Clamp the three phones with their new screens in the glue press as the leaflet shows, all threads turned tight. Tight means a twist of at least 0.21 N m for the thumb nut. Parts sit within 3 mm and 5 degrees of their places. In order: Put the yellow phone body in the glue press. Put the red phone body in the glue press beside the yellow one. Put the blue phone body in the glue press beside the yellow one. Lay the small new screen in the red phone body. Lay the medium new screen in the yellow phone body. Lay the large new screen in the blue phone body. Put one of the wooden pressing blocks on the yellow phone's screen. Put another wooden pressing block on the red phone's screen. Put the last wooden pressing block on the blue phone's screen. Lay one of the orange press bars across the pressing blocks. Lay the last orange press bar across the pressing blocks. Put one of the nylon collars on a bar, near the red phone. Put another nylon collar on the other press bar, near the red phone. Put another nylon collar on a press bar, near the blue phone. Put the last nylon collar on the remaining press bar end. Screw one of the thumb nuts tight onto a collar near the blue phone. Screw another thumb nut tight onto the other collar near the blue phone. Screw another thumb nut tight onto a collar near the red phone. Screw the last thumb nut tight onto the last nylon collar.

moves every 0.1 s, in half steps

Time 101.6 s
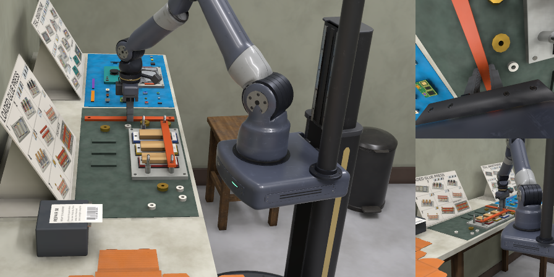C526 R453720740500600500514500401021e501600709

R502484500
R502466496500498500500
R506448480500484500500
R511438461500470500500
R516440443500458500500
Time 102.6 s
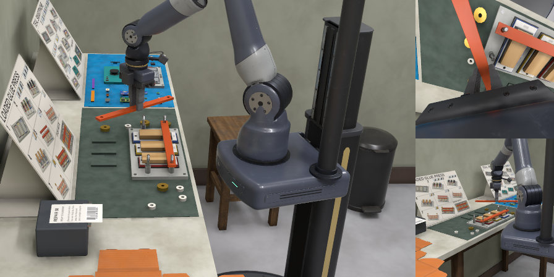C526 R460700715500600501574501433021e517585692

R522490429498446500500
R519496431498446500500
R522500429498444500500
R522500429500444500500
R521502431500446500500
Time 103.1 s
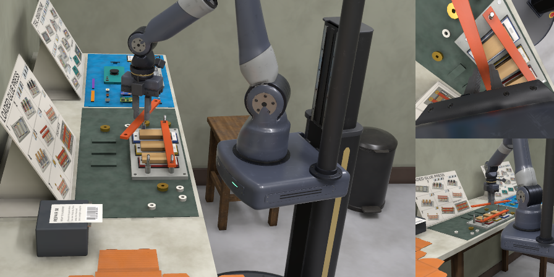C526 R466700695500600501598500480021e524582683

R521506431498446500500
R519508439498452500500
R516508449500460500500
R508506473500478500500
R503502492
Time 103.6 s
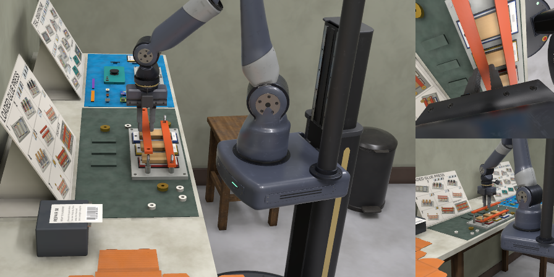C526 R470702682500600501599500514021e526581678

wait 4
R500498502
hold
hold
hold
R500506502
R500512500
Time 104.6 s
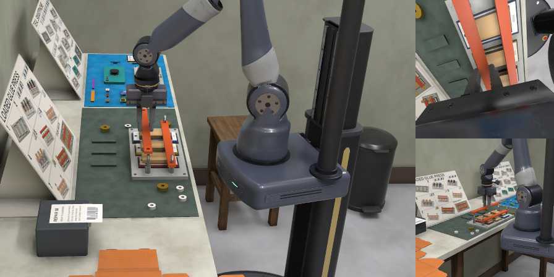C526 R470702683500600500599500513021e526581678

R502512500
R502508500
R502506500
R500506500
R500504500
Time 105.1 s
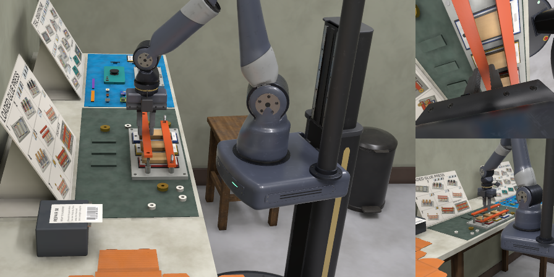C526 R470705683500600500599500513021e523582678

hold
hold
R502518500
R502536500
R500534500
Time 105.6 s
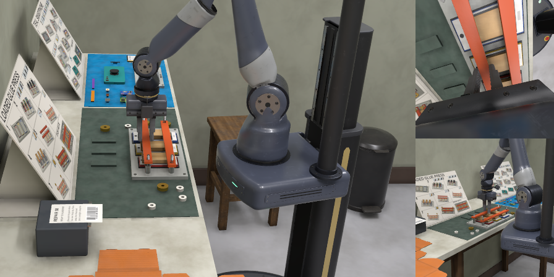C526 R470709683500600500599500513021e520583679

R500518500
hold
R502502502
hold
R500500500
R500500500498500500500
hold
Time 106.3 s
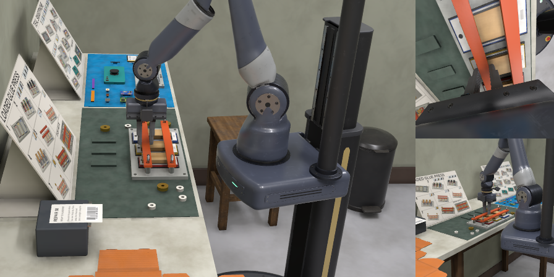C526 R470712683500600500599500513021e517584679

hold
R500500500500500500510
R500500500500500500509
hold
R502498500
R502496500
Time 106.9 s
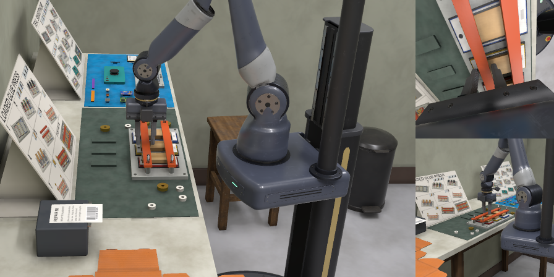C526 R470712683500600500599500514030e517584679

R500486500
R500474496
R504468476
R508466450
R512470421
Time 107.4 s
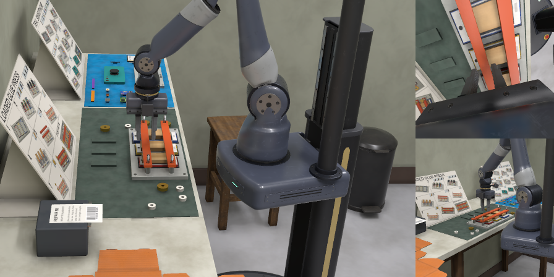C526 R471705677500600501599500513030e524581676

R514476403
R514482393
R514490393
R517498391
R516506393
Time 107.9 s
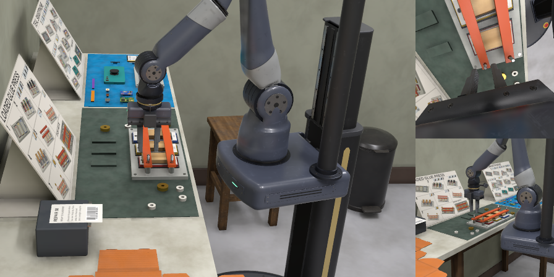C526 R475702648500600501599500514030e528580667

R515514391
R514524393
R514536397
R513544405
R510546421
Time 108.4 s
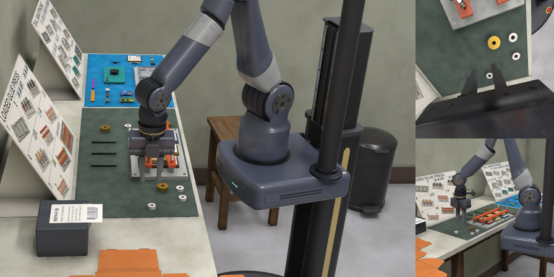C526 R479709620500600501599500514030e522585652

R509546442
R504528472
R501508492
R500500500
hold
